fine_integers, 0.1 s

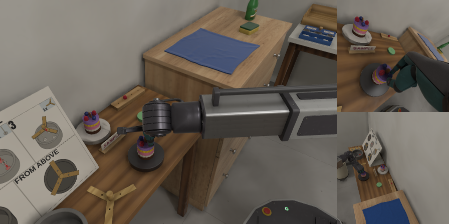R 705 139 899, 1 -2 -100, 40 -92 3, 0, tips 15 35 122, 16 62 122, 7 34 79, -8 30 71, -17 31 64. Base. Camera 486 648 1495, 23 -72 -65, -94 -33 3
70482,13903,89928,30491,6393,90,0,1544,3524,12154,1610,6166,12208,670,3398,7860,-793,2973,7129,-1727,3118,6361,0,0,0

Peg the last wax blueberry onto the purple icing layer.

70542,13877,89852,30491,6389,83,0,1595,3916,12043,1667,5756,12125,666,3394,7904,-811,2972,7067,-1686,3126,6442,5,16,-1
